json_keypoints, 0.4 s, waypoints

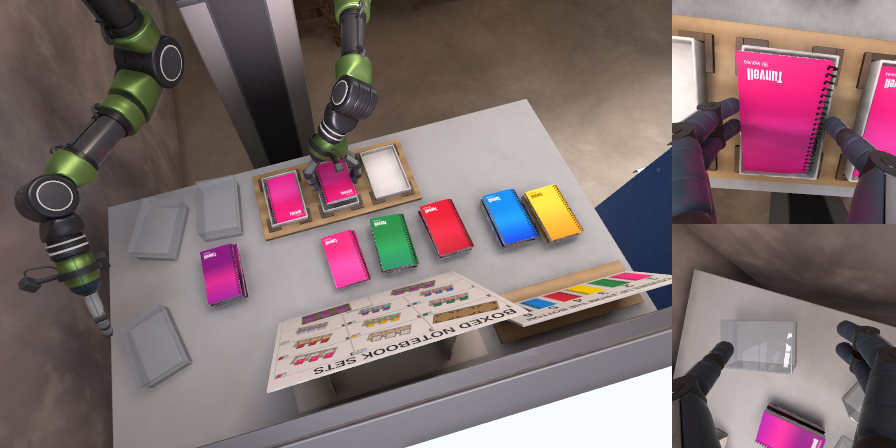R 467 -421 161, 31 -29 -91, -91 -37 -19, 102, tips 0 -60 146, 12 59 147, -12 59 146. L 271 109 46, 22 0 -98, 0 -100 0, 82, tips 0 49 145, 12 -50 147, -12 -50 147. Base. Camera 755 26 881, -40 6 -91, 27 96 -6
{"right": {"points": [430.7, -386.0, 269.4, 522.7, -398.0, 171.9, 412.0, -443.5, 149.2], "thumb": [0.0, -59.8, 145.5], "index": [11.5, 58.7, 146.7], "middle": [-11.5, 59.5, 146.4]}, "left": {"points": [244.6, 108.5, 163.3, 270.7, 57.9, 46.0, 271.1, 159.9, 46.4], "thumb": [0.0, 49.4, 145.4], "index": [11.5, -49.7, 146.7], "middle": [-11.5, -49.8, 146.7]}, "base": [0.0, 0.0, 0.000]}

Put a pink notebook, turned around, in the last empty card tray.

{"right": {"points": [431.0, -386.0, 269.3, 523.1, -397.9, 171.8, 412.0, -443.6, 149.0], "thumb": [0.0, -60.0, 145.5], "index": [11.5, 59.1, 146.7], "middle": [-11.5, 59.9, 146.5]}, "left": {"points": [244.5, 108.8, 163.3, 270.6, 52.8, 46.0, 271.0, 165.4, 46.5], "thumb": [0.0, 55.7, 145.4], "index": [11.5, -54.2, 146.7], "middle": [-11.5, -54.8, 146.7]}, "base": [0.1, -0.1, 0.000]}
